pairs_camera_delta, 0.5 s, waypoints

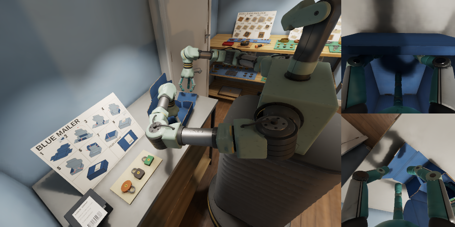R 120 -177 1093, 4 85 52, -29 51 -81, 45, tips 0 -31 146, 26 15 146, -26 15 146. L 17 59 946, 14 73 66, -98 20 -1, 74, tips 0 44 147, 39 -22 147, -39 -22 147. Base. Camera 677, -13 -75 -65

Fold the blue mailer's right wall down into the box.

R: position x=+7 y=+30 z=+38 rotation rx=-2.3 ry=+6.5 rz=+3.0 grip=+1 thumb thumb_x=+0 thumb_y=+0 thumb_z=+0 index index_x=+1 index_y=+0 index_z=+0 middle middle_x=-1 middle_y=+0 middle_z=+1 | L: position x=+3 y=+12 z=+10 rotation rx=+1.0 ry=+0.4 rz=-0.5 grip=+4 thumb thumb_x=+0 thumb_y=+4 thumb_z=+0 index index_x=-1 index_y=-4 index_z=+3 middle middle_x=+0 middle_y=+0 middle_z=+0 | base forward=+0 left=+0 turn_left=+0.0
